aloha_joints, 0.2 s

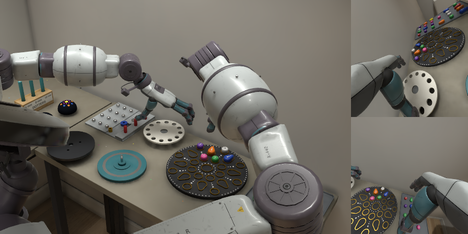R joints 145 28 -88 99 73 -86 72, 791 27 279, 0 0 -100, 100 0 0, 119, tips 21 -14 152, 30 130 154, 6 130 155. L joints -42 113 76 97 100 -47 -20, 806 377 73, 10 5 -99, -72 69 -3, 119, tips 22 40 133, 30 -155 134, 5 -157 135. Torso joints 282. Camera 20 -719 962, 51 67 -54, 80 -60 2
[-0.740, 1.966, 1.318, 1.687, 1.752, -0.819, -0.346, 1.00, 0.022, 0.040, 0.133, 0.030, -0.155, 0.134, 0.005, -0.157, 0.135, 2.530, 0.481, -1.540, 1.730, 1.276, -1.502, 1.255, 1.00, 0.021, -0.014, 0.152, 0.030, 0.130, 0.154, 0.006, 0.130, 0.155, 0.282]

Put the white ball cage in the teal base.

[-0.757, 1.969, 1.302, 1.687, 1.743, -0.787, -0.347, 1.00, 0.022, 0.040, 0.133, 0.030, -0.155, 0.134, 0.006, -0.157, 0.135, 2.530, 0.481, -1.540, 1.730, 1.276, -1.502, 1.255, 1.00, 0.021, -0.014, 0.152, 0.030, 0.130, 0.154, 0.006, 0.130, 0.155, 0.282]
